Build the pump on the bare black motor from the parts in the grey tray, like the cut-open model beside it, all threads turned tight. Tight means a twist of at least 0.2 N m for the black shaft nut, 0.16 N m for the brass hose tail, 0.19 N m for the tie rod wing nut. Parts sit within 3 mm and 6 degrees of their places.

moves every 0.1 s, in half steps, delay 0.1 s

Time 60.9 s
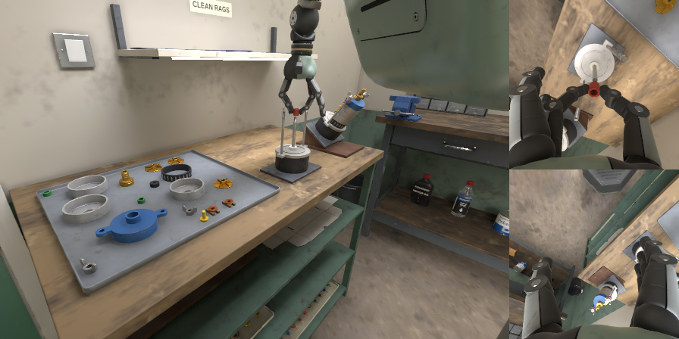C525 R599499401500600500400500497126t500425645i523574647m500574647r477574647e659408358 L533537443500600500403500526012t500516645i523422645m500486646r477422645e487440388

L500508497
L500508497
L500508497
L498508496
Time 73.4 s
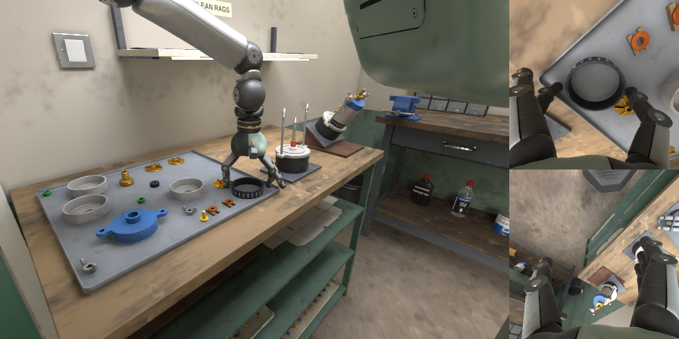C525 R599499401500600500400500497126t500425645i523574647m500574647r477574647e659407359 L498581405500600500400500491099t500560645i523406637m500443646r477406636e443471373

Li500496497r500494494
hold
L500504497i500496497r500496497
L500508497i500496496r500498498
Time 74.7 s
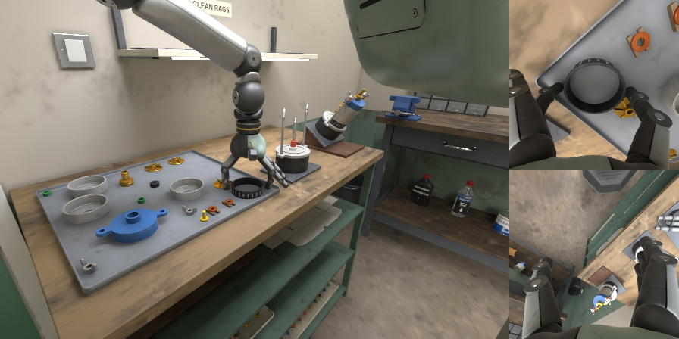C525 R599499401500600500400500497126t500425645i523574647m500574647r477574647e659407359 L498582405500600500400500491092t500556645i523399631m500447646r477398629e444472373

Lt500503500
Lt500501501i500501500m500510501r500503502
Lt500497501i500504504m500515500r500506505
Lt500493501i500507506r500506505
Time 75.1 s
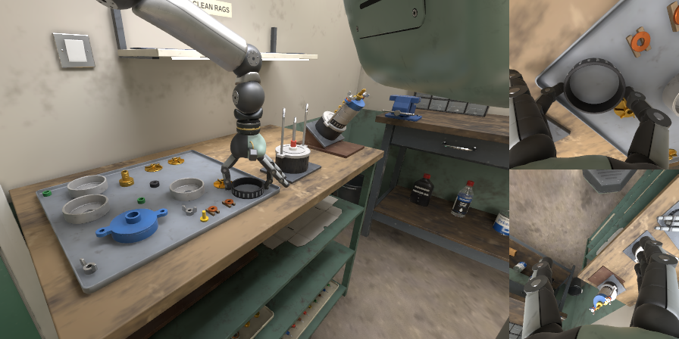C525 R599499401500600500400500497126t500425645i523574647m500574647r477574647e659407359 L498582405500600500400500491087t500554645i523399631m500450646r477398630e444472373

Lt500488500i500507505m500514499r500506505
Lt500487500i500507505m500514499r500506505
Lr500507505
Lt500490500i500507504m500515499r500507504
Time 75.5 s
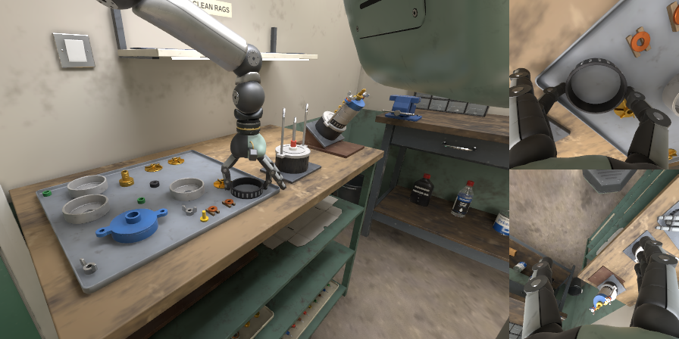C525 R599499401500600500400500497126t500425645i523574647m500574647r477574647e659407359 L498582405500600500400500491084t500554645i523408637m500453647r477405636e444472373

L501496498i500506504r500507504
L501480498i500506504r500507504
L502458497i500505503r500507504
L506428495i500502501r500507504
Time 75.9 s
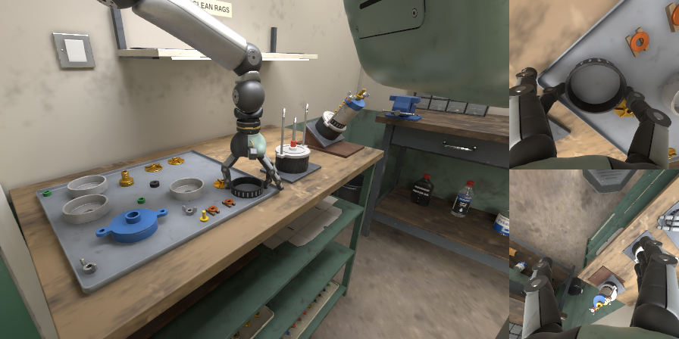C525 R599499401500600500400500497126t500425645i523574647m500574647r477574647e659407359 L498580405500600500400500491084t500554645i523414641m500452646r477413641e443471373

L515410489
L548420470500504500500i500501500r500504502e514458515
Re498504503 L582446450500508500500e544460535
L598464444499510502500i500502501e569462548
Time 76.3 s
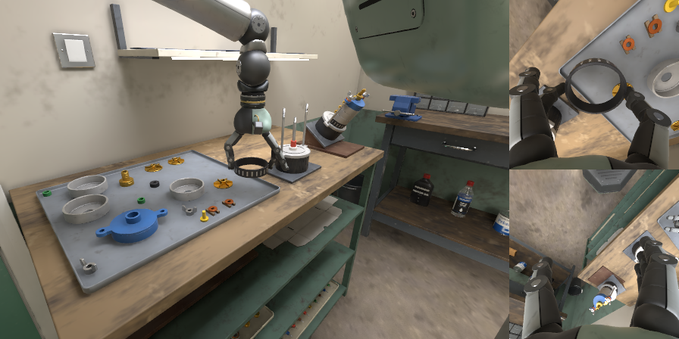C525 R599499401500600500400500497126t500425645i523574647m500574647r477574647e659407359 L503564402501600500400501493084t500553645i523416643m500452646r477420644e442463373

L599464452499512502500i500503501r500502500e576468548
L566446493498514499500e560446530
L522426538498512499500e527432507
L481422569498510499500t500489500i500503501e502432490
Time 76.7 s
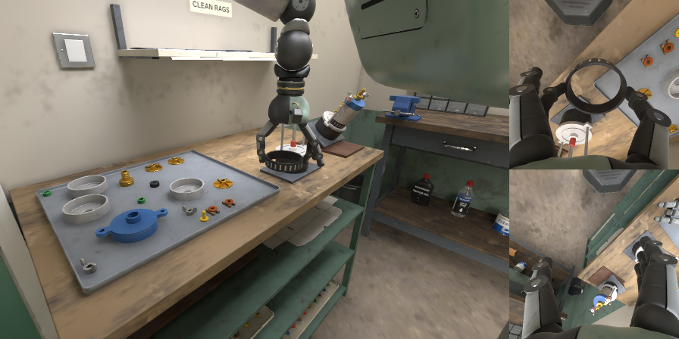C525 R600499401500600500400500497126t500425645i523574647m500574647r477574647e659407359 L522555394500600500400500502084t500554645i523420644m500453646r477423645e456453381

L454428583497508498500e494434481
L445432589497506498500e495444482
L449432591498506499500
L462436593500508500500
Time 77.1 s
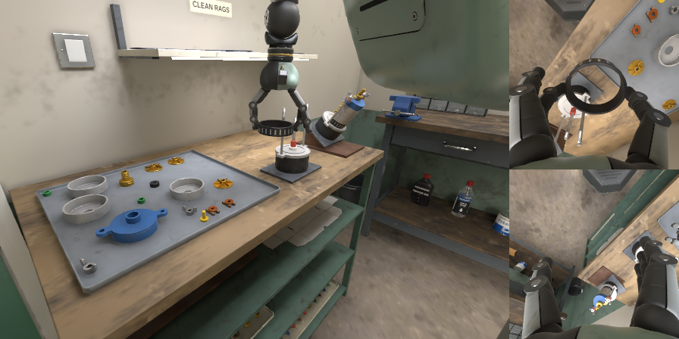C525 R599499401500600500400500497126t500425645i523574647m500574647r477574647e659408359 L514539411501600498400501508084t500554645i523422645m500452646r477423645e456439378

L484440593500510500500
L529456584502512501500
L573474573503514502500
L603492562503516502500e622500541
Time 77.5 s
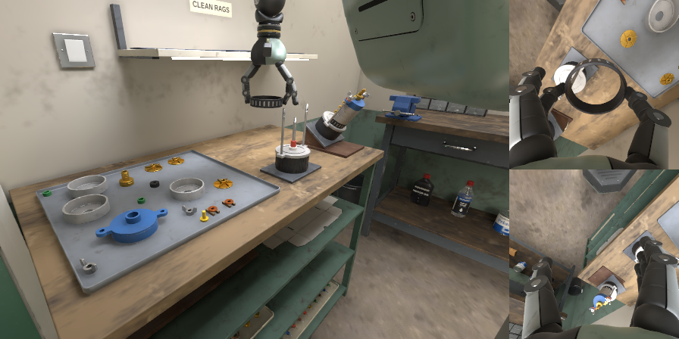C525 R599499401500600500400500497126t500425645i523574647m500574647r477574647e659408359 L512527431501600497401501516084t500554645i523423645m500452646r477423645e464434380

L606508547504514501500e618508534
L572540526504508501500
L530570509
L504584501503502500500
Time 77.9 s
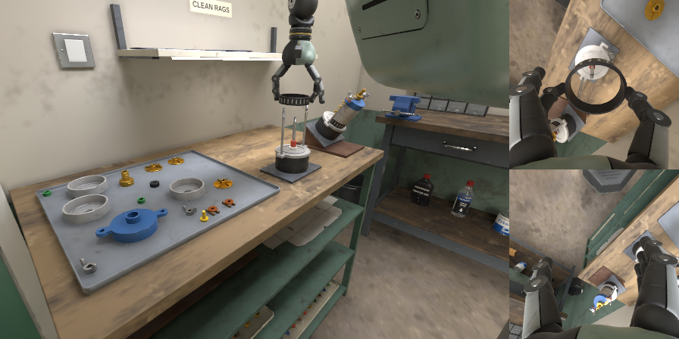C525 R600499401500600500400500497126t500425645i523574647m500574647r477574647e659408359 L532530442500600499403500525083t500554645i523423645m500452646r477423645e486436387

L497586498
L497586498
L500586497
L501574496
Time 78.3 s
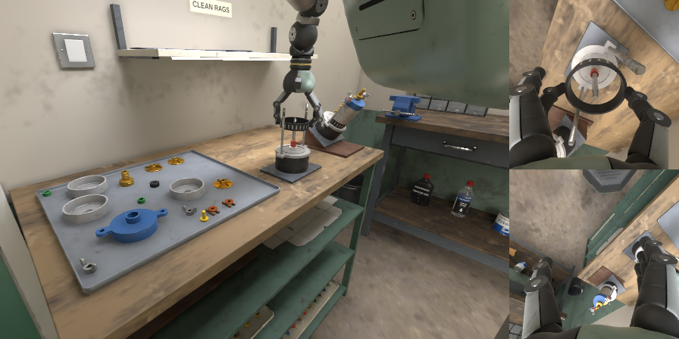C525 R599499401500600500400500497126t500425645i523574647m500574647r477574647e659408359 L533549443500600500403500526083t500554645i523423645m500452646r477423645e489448390

L500556497
L498532496
hold
hold
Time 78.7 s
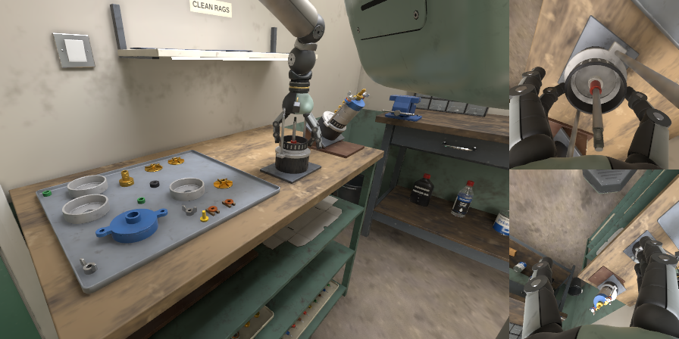C525 R599499401500600500400500497126t500425645i523574647m500574647r477574647e659408359 L533562443500600500403500526083t500554645i523423645m500452646r477423645e490456391

hold
hold
hold
hold
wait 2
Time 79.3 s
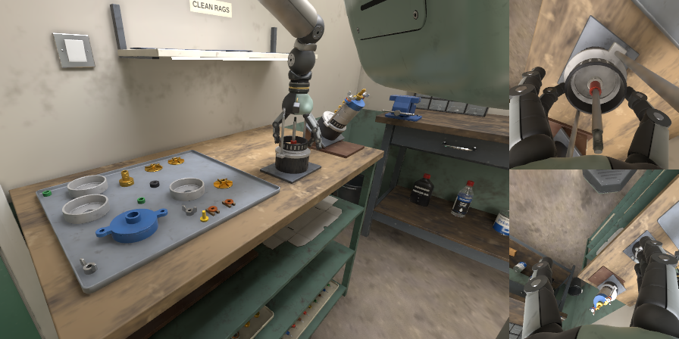C525 R599499401500600500400500497126t500425645i523574647m500574647r477574647e659408359 L533562443500600500403500526083t500554645i523423645m500452646r477423645e490456391

L500504497
L500508497
L500510497
L500510497
L500506497
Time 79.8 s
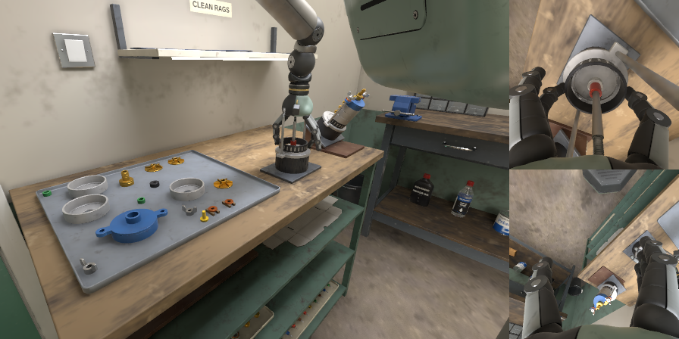C525 R599499401500600500400500497126t500425645i523574647m500574647r477574647e659408359 L533563443500600500403500526083t500554645i523423645m500452646r477423645e490457391

hold
hold
Lt500493501m500512500
L498500499t500498500m500504500
Lt500501500m500499500
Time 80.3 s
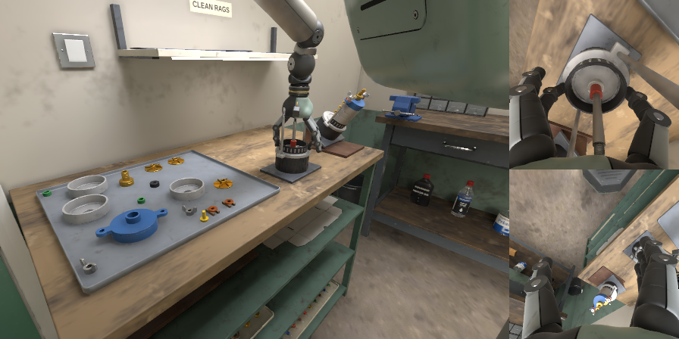C525 R599499401500600500400500497126t500425645i523574647m500574647r477574647e659408359 L533564443500600500403500526084t500554645i523423645m500452646r477423645e490458391

L498500496
Lm500499500
Lt500501500m500499500
L500494497t500504500i500497499m500496500r500497499
L500486497t500505501m500495500
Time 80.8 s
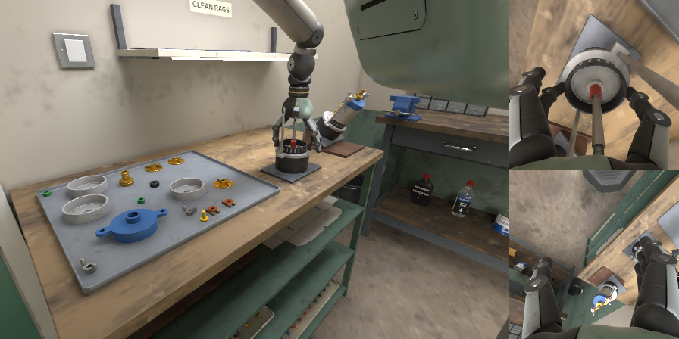C525 R599499401500600500400500497126t500425645i523574647m500574647r477574647e659408359 L533565443500600500403500526088t500555645i523423645m500450646r477423645e490458391

L500472497i500496498m500496500r500496498
L500458497t500504500i500488493m500495500r500488493
L498430496t500503500i500486492m500495500r500486492
L497404498i500487492r500482489
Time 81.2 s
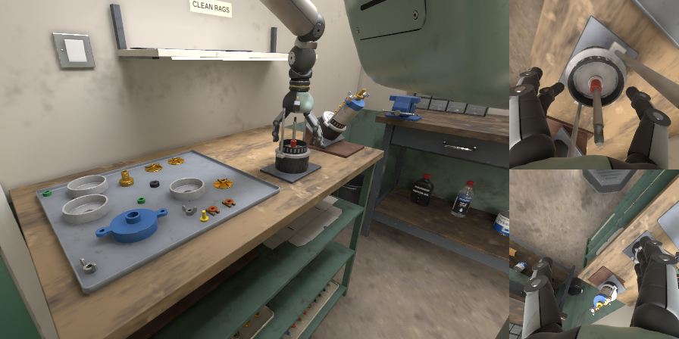C525 R599499401500600500400500497126t500425645i523574647m500574647r477574647e659408359 L534559443500600500403500526097t500560645i523418643m500446646r477418643e489455391

L498388499t500501500i500489492
L496386495i500491493r500491493
L472402481t500498500i500492494
L444426468e448438473
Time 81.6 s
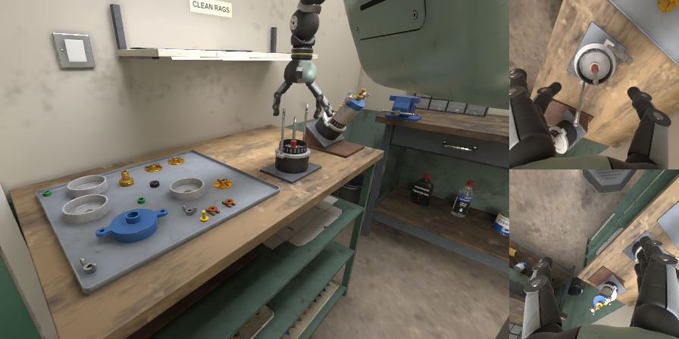C525 R599499401500600500400500497126t500425645i523574647m500574647r477574647e659408359 L533537443500600501403500526103t500562645i523402633m500442647r477400632e486442389

L417464454e426448466
L399494442r500499499e407474462
L397524438
L401538443
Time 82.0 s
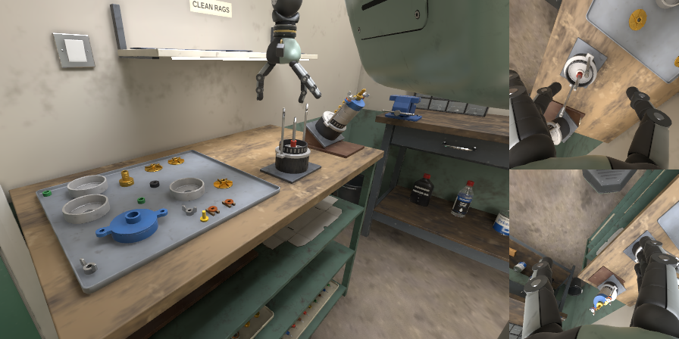C525 R599499401500600500400500497126t500425645i523574647m500574647r477574647e659408359 L517527434500600501403499526101t500560645i523397629m500442646r477398630e469431381

L407552445
L412562448
L416566449
L415566448
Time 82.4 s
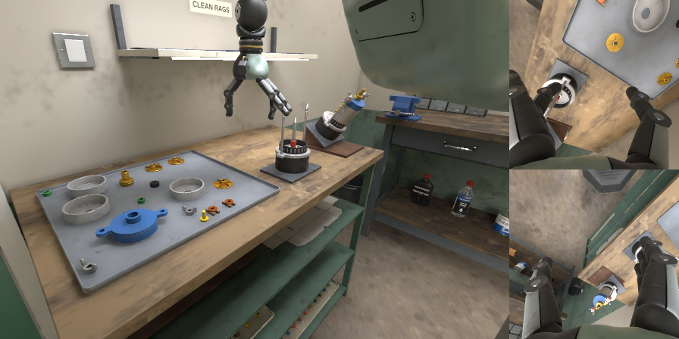C525 R599499401500600500400500497126t500425645i523574647m500574647r477574647e659408359 L496538422500600501403500526101t500560645i523397629m500442646r477398629e449437373

L415564448
L416564449e439554455
L415566450500500500500e437564446
L415566450e444558441
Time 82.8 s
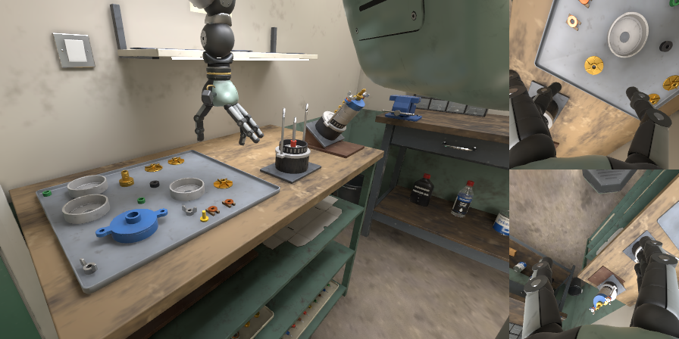C525 R599499401500600500400500497126t500425645i523574647m500574647r477574647e659407359 L477553412500600500403500526101t500560645i523397629m500442646r477398629e433447363

L421562452e452554442
L432556457500500500500e464544450
L456552472e481536475
L479544485e494534491
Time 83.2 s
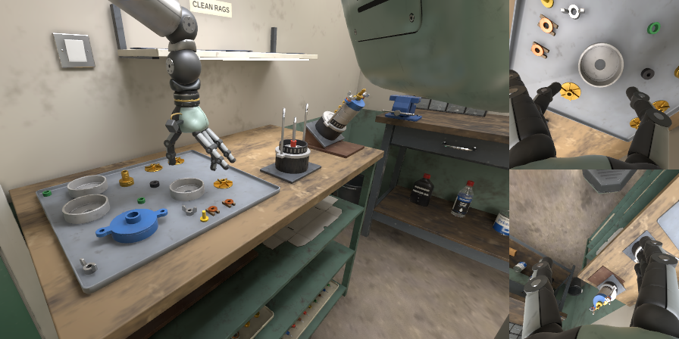C525 R599499401500600500400500497126t500425645i523574647m500574647r477574647e659408358 L460567402500600500403500526101t500560645i523397629m500442646r477398629e422458350

L495524497e500522503
L501508498
hold
hold
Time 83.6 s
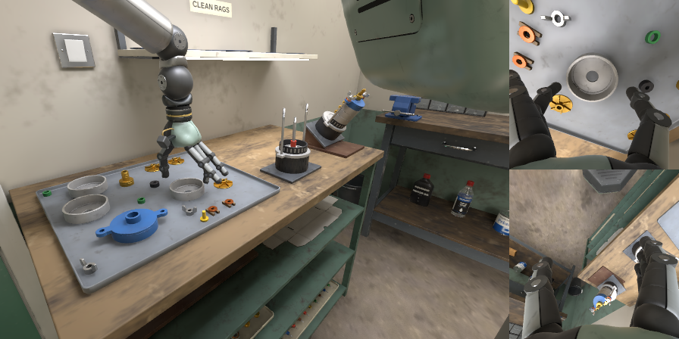C525 R599499402500600500400500497126t500425645i523574647m500574647r477574647e659408359 L457574401500600500403500526101t500560645i523397629m500442646r477398629e421463348

L502498497
hold
L504498498
L506498499
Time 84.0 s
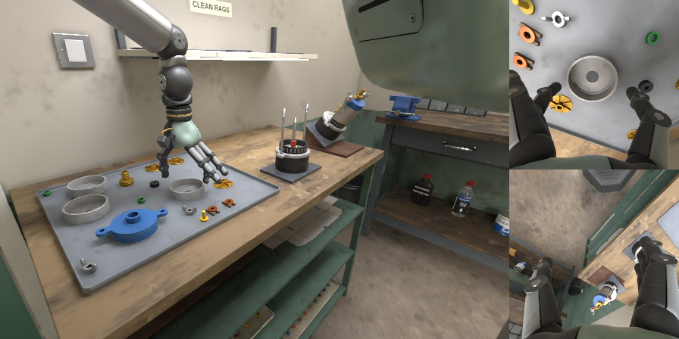C525 R599499401500600500400500497126t500425645i523574647m500574647r477574647e659408359 L457574400500600500403500526101t500560645i523397629m500442646r477398629e421463348

hold
hold
hold
L503518495
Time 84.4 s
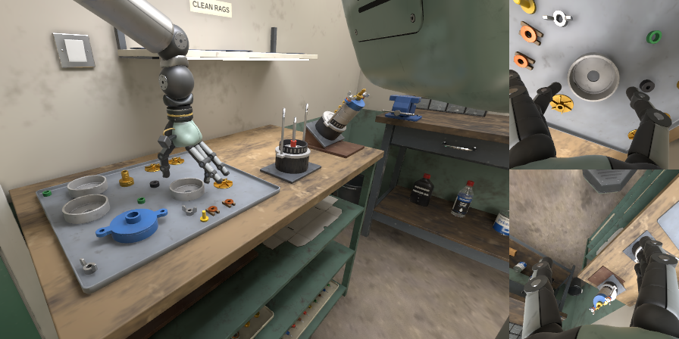C525 R599499401500600500400500497126t500425645i523574647m500574647r477574647e659408359 L457574401500600500403500526101t500560645i523397629m500442646r477398629e421463348

L504536491
L503536492
L502526497
L501514498
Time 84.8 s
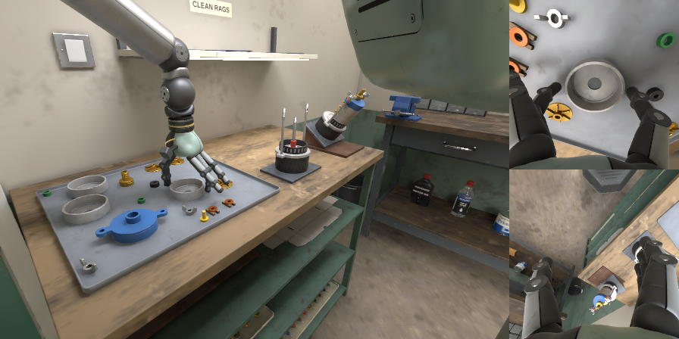C525 R599499401500600500400500497126t500425645i523574647m500574647r477574647e659408359 L457580400500600500403500526101t500560645i523397629m500442646r477398629e422466350

hold
hold
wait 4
L501496498
hold
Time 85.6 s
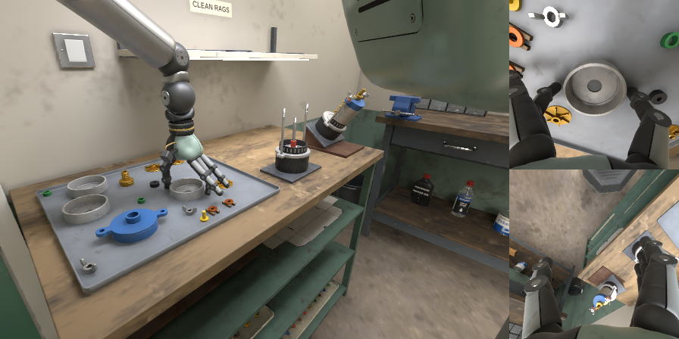C525 R599499401500600500400500497126t500425645i523574647m500574647r477574647e659408359 L457582400500600500403500526101t500560645i523397629m500442646r477398629e423467350

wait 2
Lt500497500m500504500
Lt500494500m500507500
Lt500490500m500510500
Lt500490500m500505500
Lm500505500
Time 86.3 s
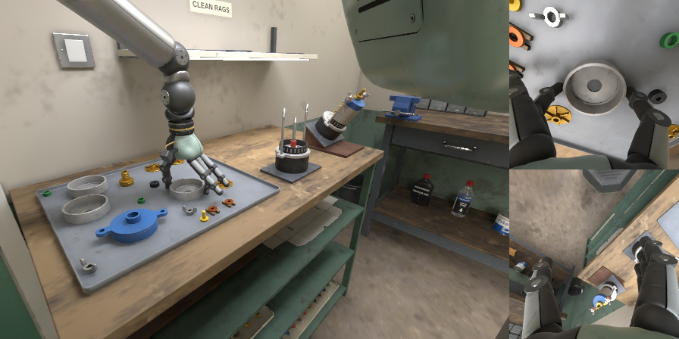C525 R599499401500600500400500497126t500425645i523574647m500574647r477574647e659408359 L457582400500600500403500526091t500556645i523397629m500448646r477398629e423467350

Lt500503500m500505500
L501498498t500500501i500502502m500511500r500504503
Lt500496501i500506505m500516500r500506505
Li500508506m500513500r500506505
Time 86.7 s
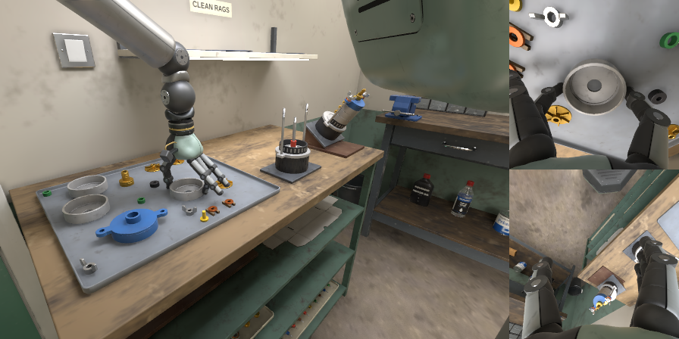C525 R599499401500600500400500497126t500425645i523574647m500574647r477574647e659408359 L457582400500600500403500526086t500554645i523398629m500451646r477398630e423467350

Lt500488500i500507506m500515500r500506505
Li500506505m500514499r500506505
Li500507505r500507505
Lt500490500m500515499r500507504
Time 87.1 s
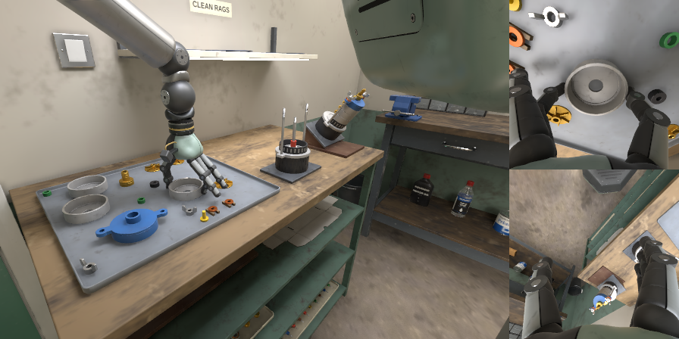C525 R599499401500600500400500497126t500425645i523574647m500574647r477574647e659408359 L457582400500600500403500526084t500554645i523405636m500453647r477405636e423467350

L501490498r500507504
L501474498i500504502r500507504
L506446502t500490500i500504503r500507504
L514418505i500505503r500507504
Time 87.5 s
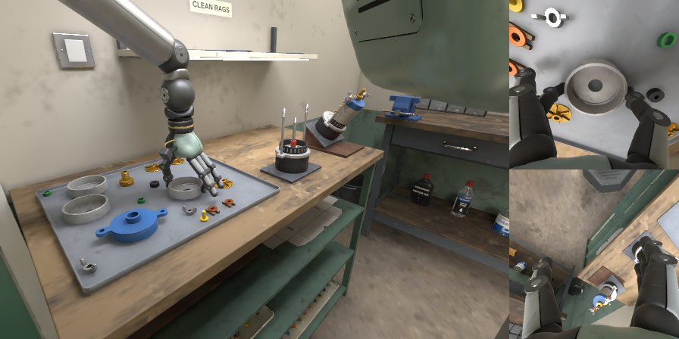C525 R599499401500600500400500497126t500425645i523574647m500574647r477574647e659408359 L457579400500600500403500526084t500554645i523412640m500453647r477414641e422466349

L531406515e509460511
L555408529i500499499r500504502
L573416539i500500499
L581418544
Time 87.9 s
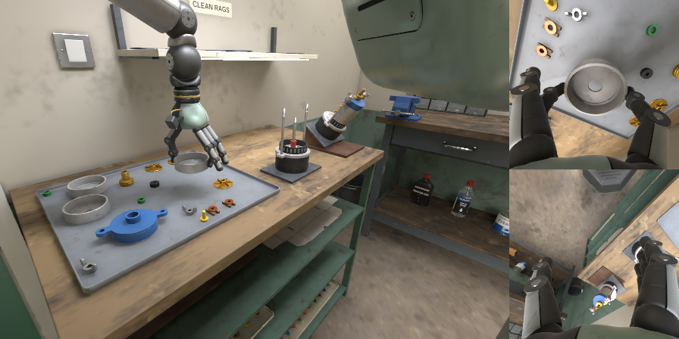C525 R599498401500600500400500497126t500425645i523574647m500574647r477574647e659408359 L464561403500600501403500526084t500554645i523417643m500453647r477420644e423458351

L581420544i500503501e557442564
L581420544i500505502r500501500e566428563
L578420545i500506503e569432555
L580420543e572438550
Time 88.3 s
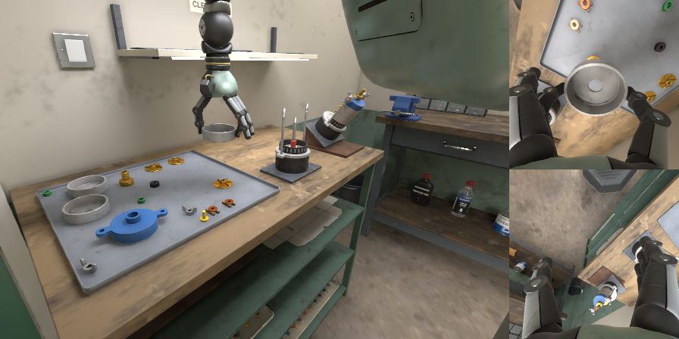C525 R599499402500600500400500497126t500425645i523574647m500574647r477574647e659408359 L481544413500600500403500526084t500554645i523418643m500453647r477422645e434447363

L583426546e583438548
L588440549e588454549
L594456554e595474552
L600472555e605482552
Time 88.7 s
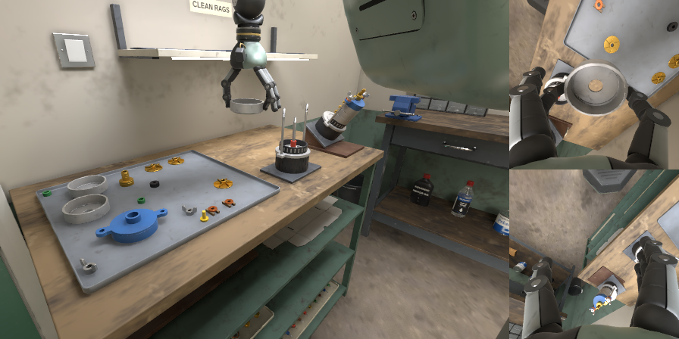C525 R599499401500600500400500497126t500425645i523574647m500574647r477574647e659408359 L500529424500600500403500526084t500554645i523423645m500453647r477422645e451434373

L600486555e616484547
L601492558e621496543
L591510551
L571534538
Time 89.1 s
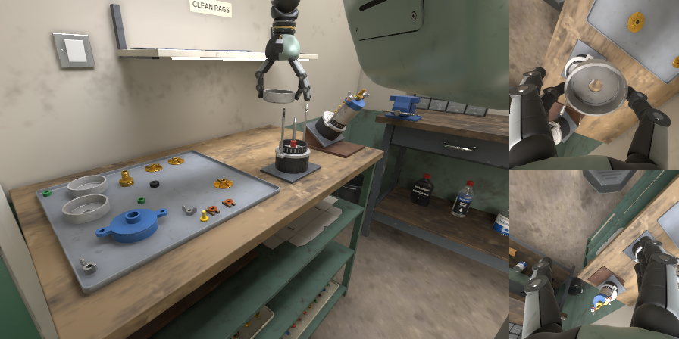C525 R599499401500600500400500497126t500425645i523574647m500574647r477574647e659408359 L522525437500600499403500526084t500554645i523423645m500453647r477422645e475430383

L544556524
L516574509
L498582499
L496584495
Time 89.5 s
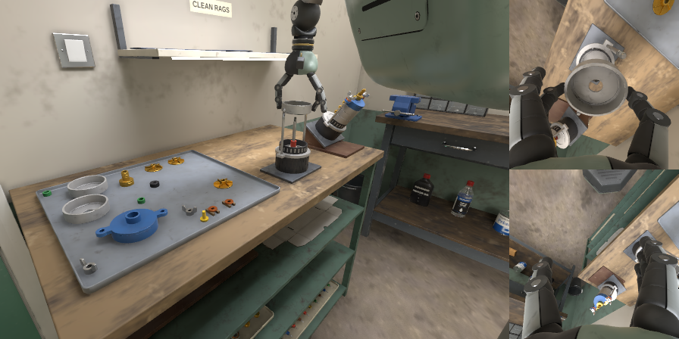C525 R600499401500600500400500497126t500425645i523574647m500574647r477574647e659408359 L534536443500600499403500526084t500554645i523423645m500453647r477422645e488439388

L498576496
L498564496
L498544496
hold
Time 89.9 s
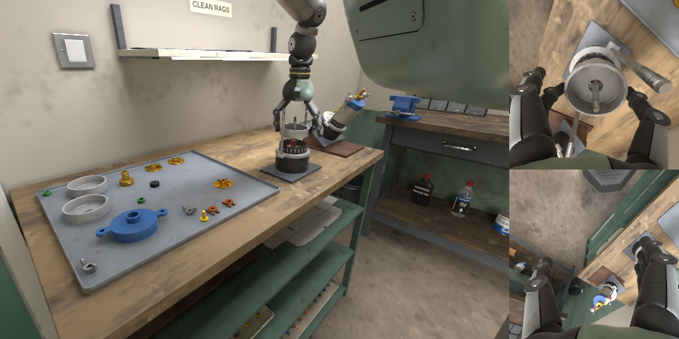C525 R599499401500600500400500497126t500425645i523574647m500574647r477574647e659408359 L533554443500600500403500526084t500554645i523423645m500453647r477422645e489450390

L500500497
hold
hold
hold
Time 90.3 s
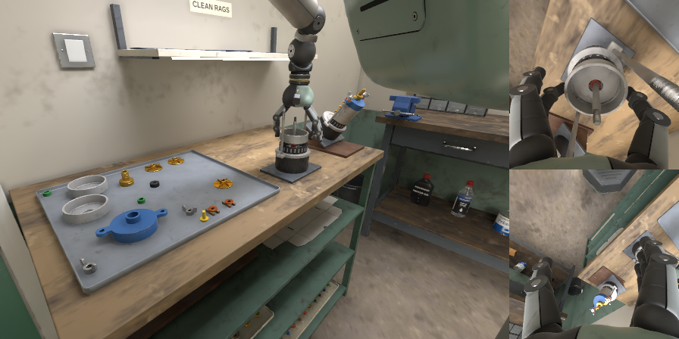C525 R599499401500600500400500497126t500425645i523574647m500574647r477574647e659408359 L533556443500600500403500526084t500554645i523423645m500453647r477422645e489452391

L497498498
L495498497
hold
hold
hold
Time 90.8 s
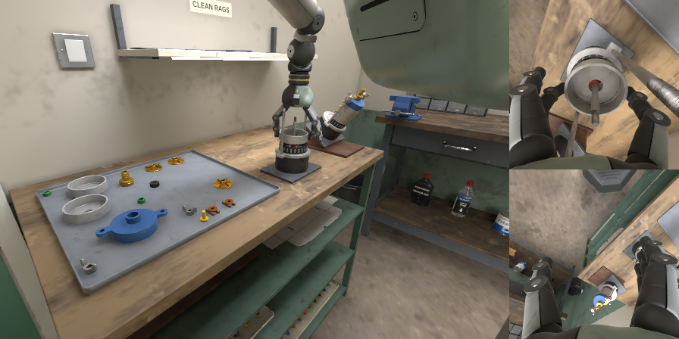C525 R599499401500600500400500497126t500425645i523574647m500574647r477574647e659408359 L533556443500600500403500526084t500554645i523423645m500453647r477422645e489452391

L500504497
L502510497
L502512497
L501510498
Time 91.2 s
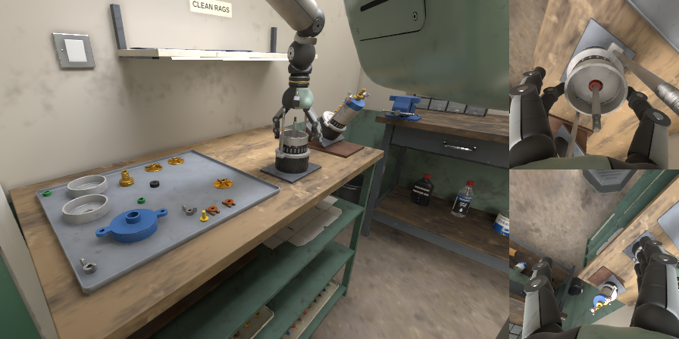C525 R599499401500600500400500497126t500425645i523574647m500574647r477574647e659408359 L533558442500600500403500526084t500554645i523423645m500453647r477422645e489453391

hold
hold
L498498496
hold
Lt500492501m500511500
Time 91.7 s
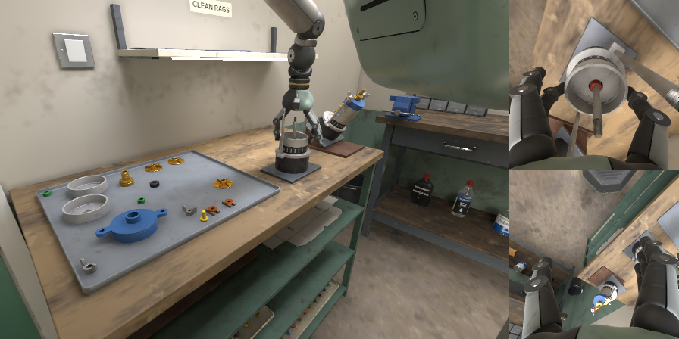C525 R599499401500600500400500497126t500425645i523574647m500574647r477574647e659408359 L533559443500600500403500526084t500554645i523423645m500453646r477422645e490454391

L500500497t500497500m500504500
L500502497t500501500m500499500
hold
Lt500501500m500499500
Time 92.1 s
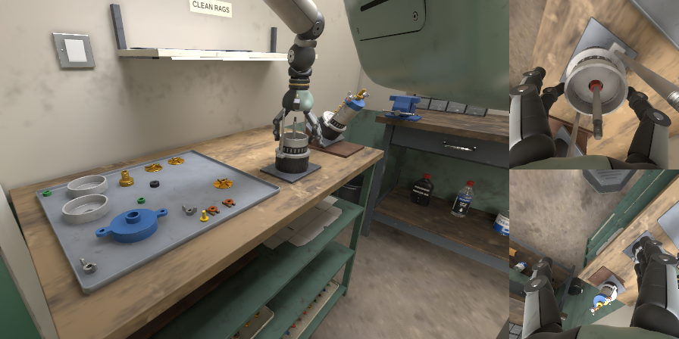C525 R599499401500600500400500497126t500425645i523574647m500574647r477574647e659408359 L533559443500600500403500526086t500555645i523423645m500452646r477422645e490454391

Lt500501500m500499500
L498498496t500503501m500497500
L498494496t500504501m500497500
L498486499i500497499m500497500r500497499
L498470499t500504500i500487493m500495500r500487493
L500460497t500503499i500484491m500493500r500483491
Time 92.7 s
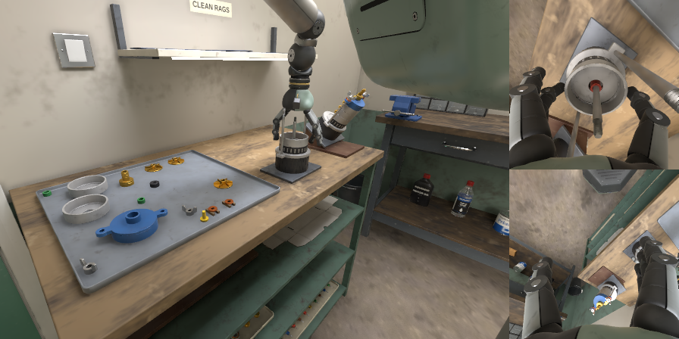C525 R599499401500600500400500497126t500425645i523574647m500574647r477574647e659408359 L533558443500600500403500526093t500559646i523422645m500449646r477422645e489453391

L498472496i500485491r500482488
Li500487491r500487491
L498498499i500490492r500494495
Lt500499500i500493494
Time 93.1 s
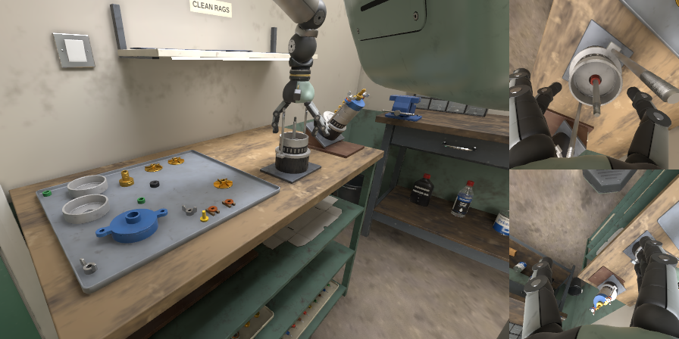C525 R599499401500600500400500497126t500425645i523574647m500574647r477574647e659408359 L533553442500600500403500526102t500562645i523405636m500442647r477404635e488450390

L500496497t500501500i500495496m500502500r500496496
L500480497t500497500m500506500
L500460497t500494500m500509500
L498430496t500490500m500511500
